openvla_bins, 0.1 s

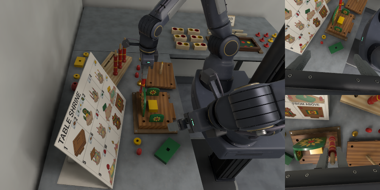R 8 -92 950, -9 69 72, -6 -73 68, 19. L 131 71 593, -28 22 93, 92 -21 32, 110. Base. Camera 1587, 10 -69 -72

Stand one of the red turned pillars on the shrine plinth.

127 129 129 128 128 128 0 128 128 128 128 128 128 255 128 128 128
